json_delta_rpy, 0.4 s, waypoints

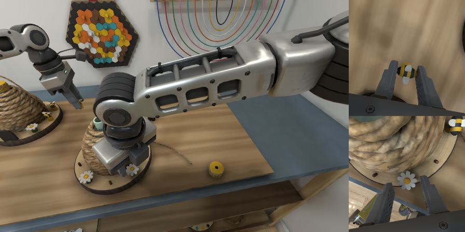R 309 153 78, 9 15 -99, 86 -52 0, 40. L 496 414 89, 7 -16 -98, -91 -42 0, 28. Base. Head 10 42. Camera 122 15 420, 73 13 -67, 18 -98 0

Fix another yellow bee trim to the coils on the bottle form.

{"right": {"position": {"x": -5.0, "y": -8.5, "z": 28.3}, "rotation": {"roll": -0.1, "pitch": 0.0, "yaw": 0.0}}, "left": {"position": {"x": -130.1, "y": -73.2, "z": 21.8}, "rotation": {"roll": -0.3, "pitch": 0.2, "yaw": 6.3}, "grip": 0.18}}
